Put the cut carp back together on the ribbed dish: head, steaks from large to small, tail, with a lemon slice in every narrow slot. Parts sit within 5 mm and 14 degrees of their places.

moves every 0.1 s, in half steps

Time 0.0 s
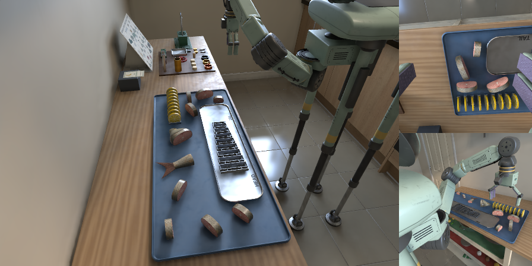C539 R535609538500600500505500400120e558582458

hold
B501502501
B505507502
B510515504
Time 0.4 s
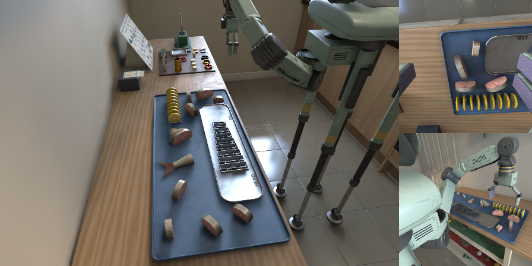C539 R534609536500600500505500400120e557582457

B515523506
B519530507
B522535509
B525539510
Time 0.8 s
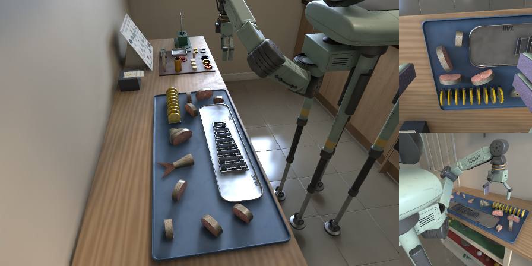C539 R527609523500600500507500400120e552582443

B526540511
B527541510
B527542511
B525540510
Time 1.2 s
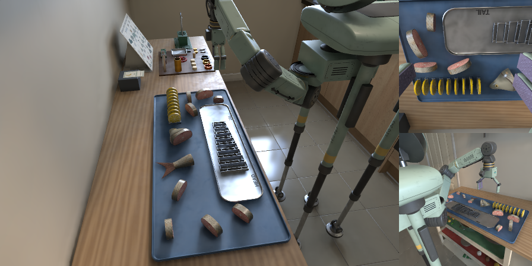C539 R515609497500600500511500401120e544582421

B522536510
B520531508
B517525507
B512518505
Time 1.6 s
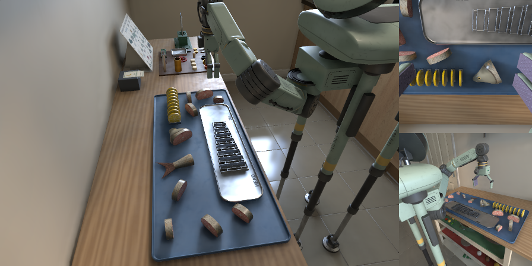C539 R508609481500600500513500401120e538582404

B506510503
hold
hold
hold
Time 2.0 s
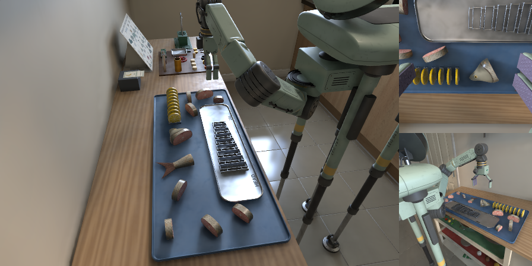C539 R507609480500600500513500401120e537582401

hold
hold
R495506497500492500500
R488514493500480500500
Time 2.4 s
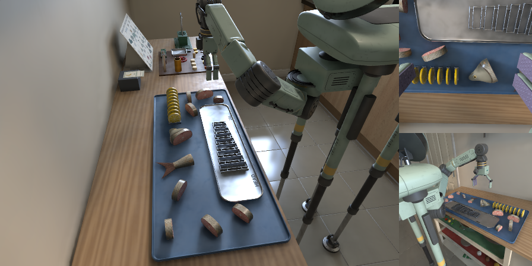C539 R507610479500600500517500401120e537582401

R476528485500462500500
R466540479500444500500e505512484
R458550476502430501500e499522483
R451558472502420501500e500524481
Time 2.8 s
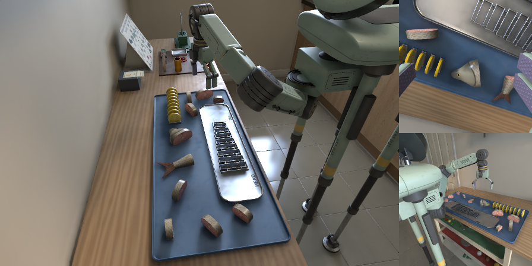C539 R500619475500600500555500417120e538584398

R450560471500418500500e494530482
R451560472500418500500e495524485
R451560472500418500500e497522486
R451558469499416502500e492530486
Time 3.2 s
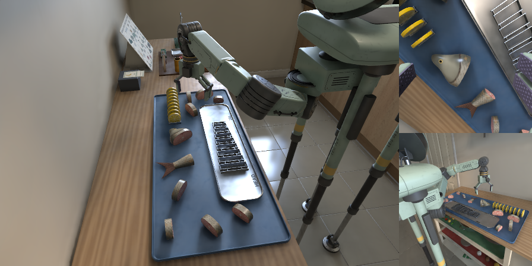C539 R489631469501600500593499462120e537589395

R451560469500416500500
R451560472500418500500
R451558472499418502500e491528492
R450558471499418502500e486538492
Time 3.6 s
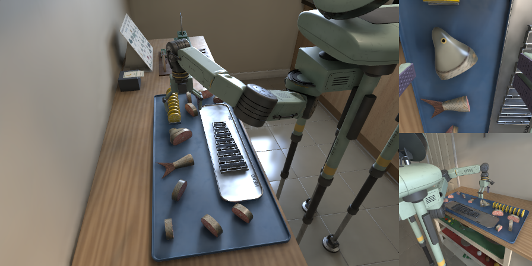C539 R480642464501600500599499514120e535594394

R455554474502426501500
R460546477501434503500
R474532484499454502500
R483522489500470500500
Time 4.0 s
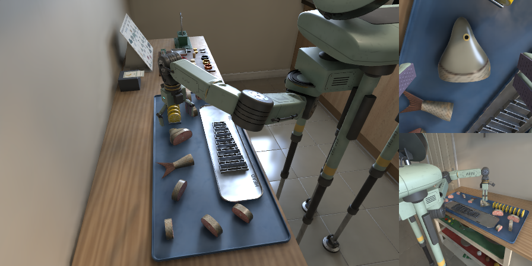C539 R472652459500600500581500558120e534598393

R491510495500486500500
hold
hold
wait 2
R505506496
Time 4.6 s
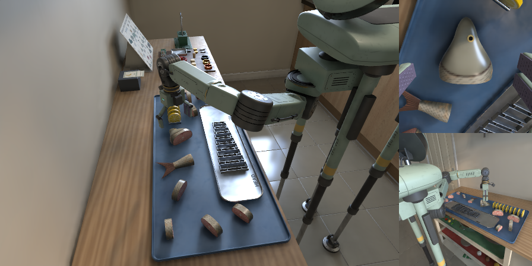C539 R471653458500600500579500562120e534598393

R509516489
R516534482
R519548477
R516558482
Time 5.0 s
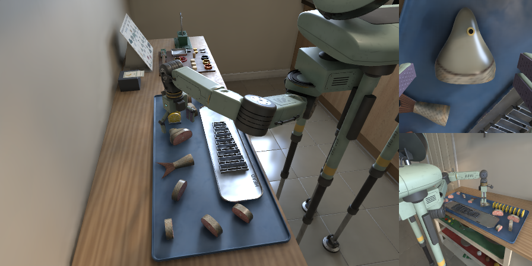C539 R474659455500600500579500561120e536601390

R508556491
R502546497
R500532500500500500463
R500518500
